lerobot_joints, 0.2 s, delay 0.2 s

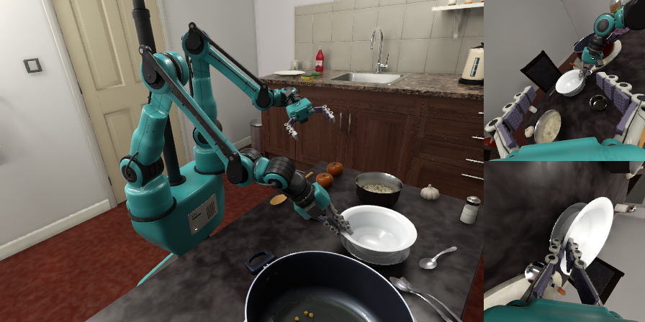R joints -5 30 139 22 52 60, 672 -50 828, 58 34 -74, 66 33 67, 6. L joints 27 1 133 77 74 74, 513 155 1036, 68 -71 -21, -73 -60 -33, 116. Torso joints 14. Camera 804 -706 1354, -51 75 -42, 84 53 -8
{"right_j1.pos": -4.8, "right_j2.pos": 30.4, "right_j3.pos": 139.1, "right_j4.pos": 21.5, "right_j5.pos": 52.5, "right_j6.pos": 60.0, "right_grip.pos": 6, "left_j1.pos": 26.9, "left_j2.pos": 1.0, "left_j3.pos": 132.9, "left_j4.pos": 77.3, "left_j5.pos": 73.6, "left_j6.pos": 73.7, "left_grip.pos": 100, "t1.pos": 14.0}

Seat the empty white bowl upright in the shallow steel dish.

{"right_j1.pos": -4.8, "right_j2.pos": 31.0, "right_j3.pos": 139.8, "right_j4.pos": 21.6, "right_j5.pos": 52.6, "right_j6.pos": 59.9, "right_grip.pos": 0, "left_j1.pos": 27.0, "left_j2.pos": 1.1, "left_j3.pos": 133.0, "left_j4.pos": 77.4, "left_j5.pos": 73.6, "left_j6.pos": 73.7, "left_grip.pos": 100, "t1.pos": 14.1}
